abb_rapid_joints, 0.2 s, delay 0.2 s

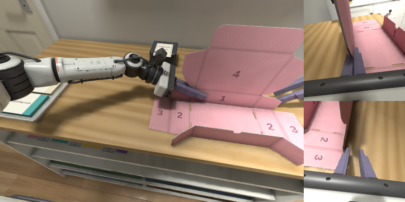R joints 97 49 -110 41 -35 94 -102, 551 -364 41, -2 67 -74, 100 2 -1, 26. L joints 81 29 -95 83 -30 34 -76, 512 -99 36, 1 -93 -37, -100 -1 0, 1. Torso joints 214. Base. Head 10 48. Camera 148 14 381, 66 12 -74, 17 -98 0
T_ROB_R: MoveAbsJ [97.0,49.4,-109.6,40.5,-34.9,93.8,-102.2], vmax, fine, tool0;
T_ROB_R: g_MoveTo 26.1;
T_ROB_L: MoveAbsJ [80.7,28.7,-95.4,83.5,-30.2,33.9,-76.3], vmax, fine, tool0;
T_ROB_L: g_MoveTo 1.3;
Set_torso [213.6];
Set_base [0.0,0.0,0.0];
Set_head [10.0,47.9];

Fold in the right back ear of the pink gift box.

T_ROB_R: MoveAbsJ [100.2,64.3,-111.5,69.8,-31.5,80.2,-94.4], vmax, fine, tool0;
T_ROB_L: MoveAbsJ [80.5,28.7,-95.4,83.3,-30.3,33.9,-76.6], vmax, fine, tool0;
T_ROB_L: g_MoveTo 0.0;
Set_head [9.8,47.7];
